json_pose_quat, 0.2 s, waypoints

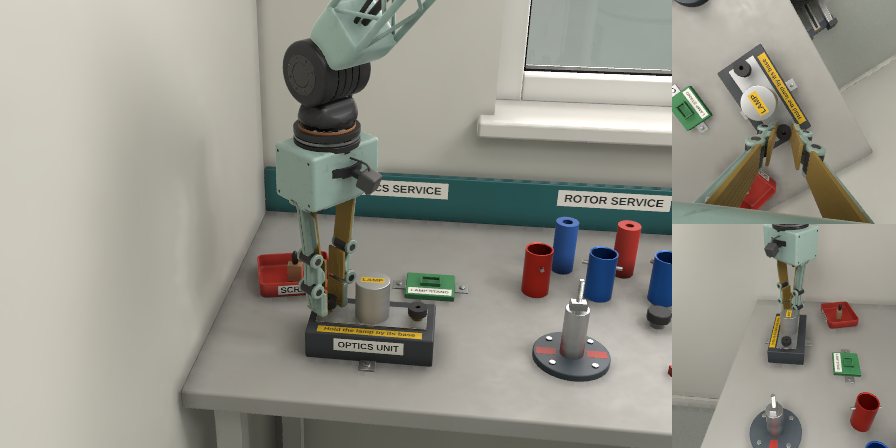R 733 -566 81, 0 0 -100, 65 76 0, 26. Base. Camera 572 499 745, 12 -88 -46, -99 -14 0
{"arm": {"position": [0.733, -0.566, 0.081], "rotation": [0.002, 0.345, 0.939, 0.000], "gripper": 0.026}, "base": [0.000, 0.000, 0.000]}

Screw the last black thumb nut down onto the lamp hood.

{"arm": {"position": [0.733, -0.567, 0.082], "rotation": [0.002, -0.131, 0.991, 0.001], "gripper": 0.033}, "base": [-0.001, 0.000, 0.000]}
